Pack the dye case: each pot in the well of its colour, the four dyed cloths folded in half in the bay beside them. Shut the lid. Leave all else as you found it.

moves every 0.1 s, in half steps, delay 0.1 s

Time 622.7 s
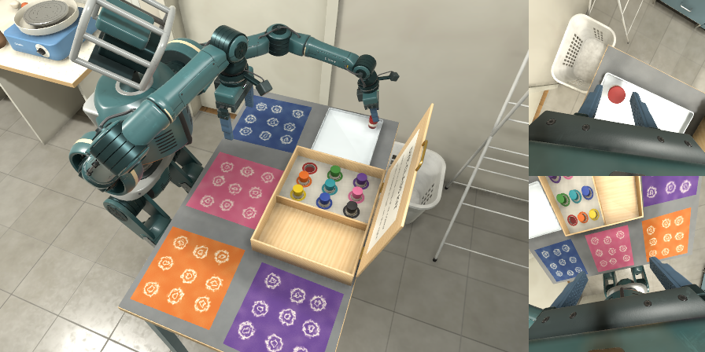C553 R477673429501600501461501408110e426637376 L590756513533594495484500401050e503697546

L499524502
L500520500
L501512498
L500506500
L500502500
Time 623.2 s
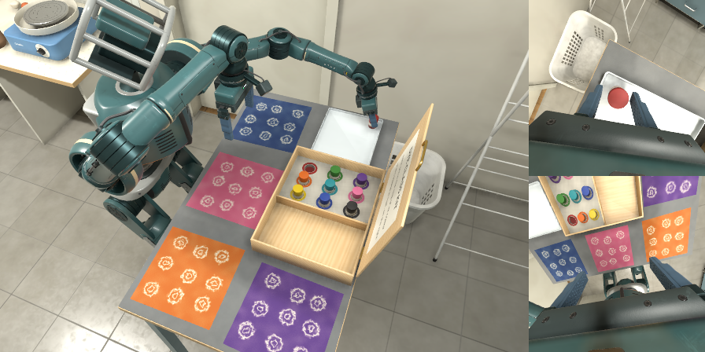C553 R477673429501600501461501408110e426637376 L590762513533594495485500401050e503700546

L500502500501498498474
hold
L500500500500500500500
hold
hold
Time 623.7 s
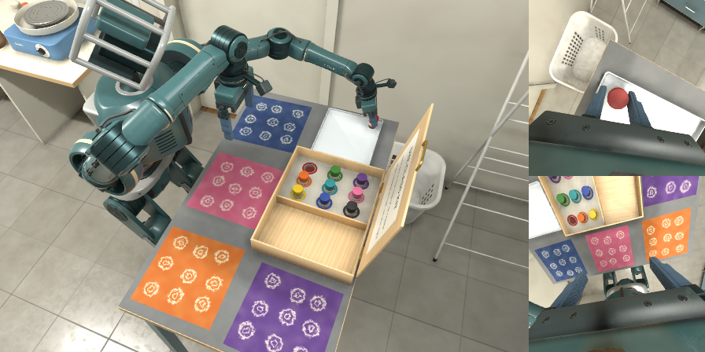C553 R477673429501600501461501408110e426637376 L590762513534594496486501401033e503700546

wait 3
L500496500
L500492500
L500484500
L500476500500502500500
L500468500
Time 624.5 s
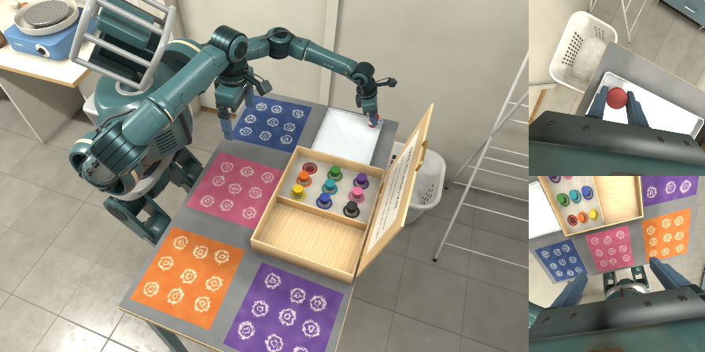C553 R477673429501600501461501408110e426637376 L590760513534594496486500401032e503699546

L500460500500502500500
L500452500500504500500
L501444498
L494438494499504502500
L485436487500504500500
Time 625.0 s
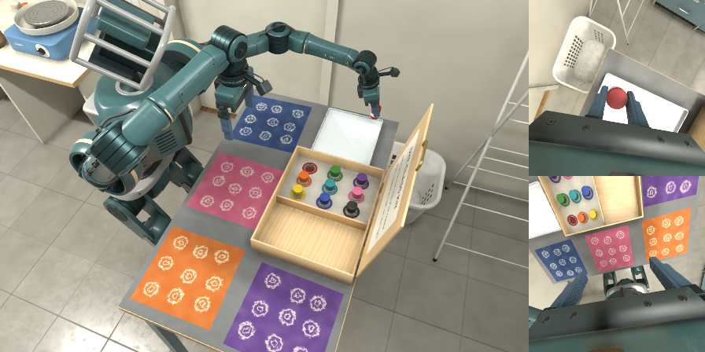C553 R477673429501600501461501408110e426637376 L590749513534594495483501401032e503695547

L465448470500504500500
L447466454500506500500
L436484444499506502500
L429494440499506502500
L427500438497506501500e491488514
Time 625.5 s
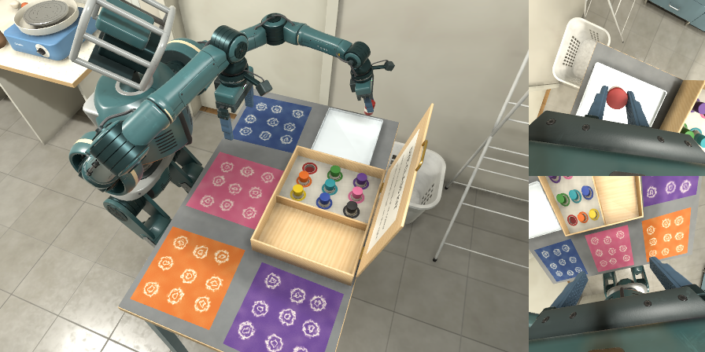C553 R477673429501600501461501408110e426637376 L579737504534594493479501402032e500690553

L427500440497506501500e492490512
L425500439499506502500
L425500439500506500500
L427500440500506500500
L429498440499506502500
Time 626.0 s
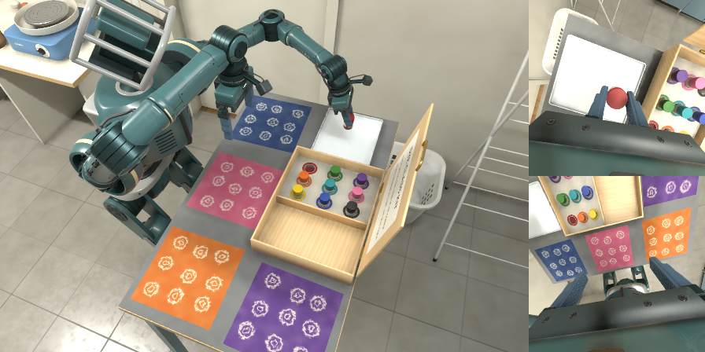C553 R477673429501600501461501408110e426637376 L559737487533594491473501404032e498688555

L432500441499506502500
L434500444499506502500
L438500449499506502500
L441500453e510488474
L447502456500504500500
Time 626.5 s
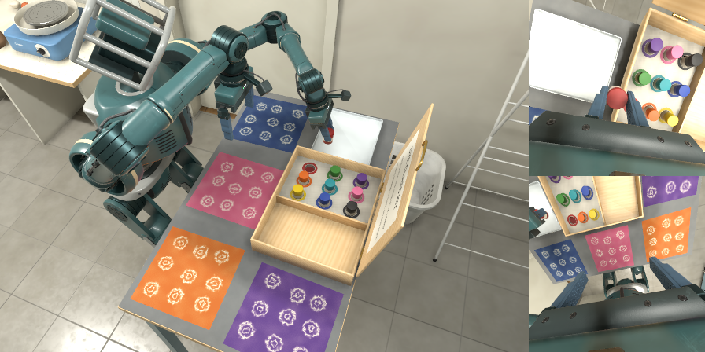C553 R477673429501600501461501408110e426637376 L541737472532594489468500405032e501687550

L450504459500504500500
L460516467500504500500
L470532474499504502500
L481542486499504502500
L491544495500504500500
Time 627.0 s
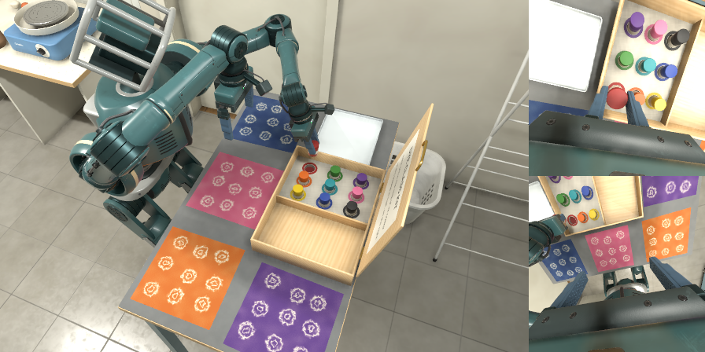C553 R477673429501600501461501408110e426637376 L529741462532594489465500406032e504687544

L498540499
L498536499498502499500
L500530500
L500526500500502500500
L500520500
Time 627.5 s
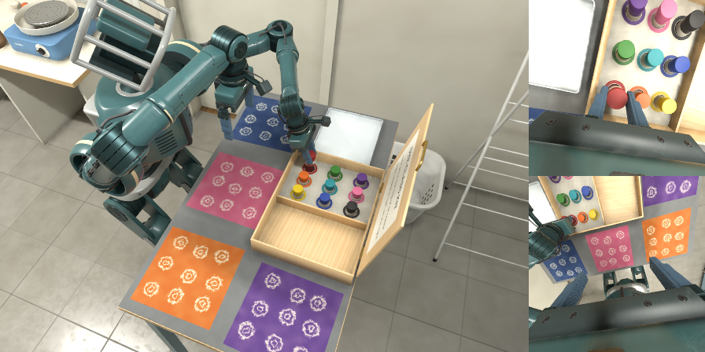C553 R477673429501600501461501408110e426637376 L528751461532594487463500407032e504692543

L500514500
L500510500
L500506500
hold
hold
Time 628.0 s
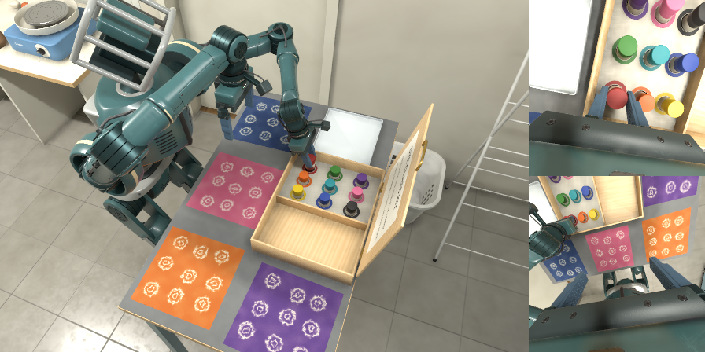C553 R477673429501600501461501408110e426637376 L528755461532594487462500407032e504693543

L499500502
L499504502
L499508502
L499512502
L499512502
L500512500
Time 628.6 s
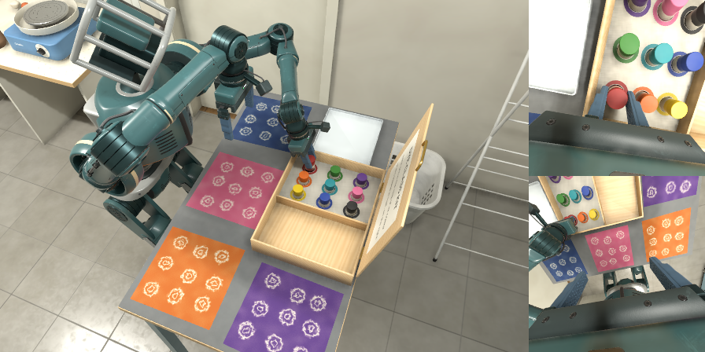C553 R477673429501600501461501408110e426637376 L528757462532594487462500407032e504694543

L500510500
L500510500
L500510500
L500508500
L500508500
